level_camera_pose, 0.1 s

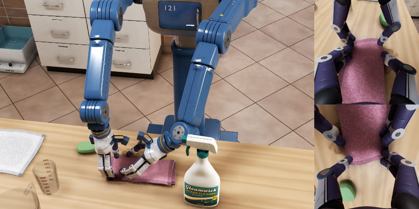R -197 1093 964, 12 99 -1, -18 1 -98, 66, tips 0 -42 145, 12 41 147, -12 41 146. L -147 1085 962, -80 60 7, 12 5 99, 68, tips 0 43 145, 12 -42 147, -12 -42 146. Camera 1113, -3 66 75, 100 5 0
R451773491512599499482501402066t500500500i500500500m500500500 L463771490420560507512505599068t500500500i500500500m500500500

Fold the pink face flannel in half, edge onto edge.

R451774491513599500482502402066i500501500 L465772490422562506512505599068i500499500m500501500
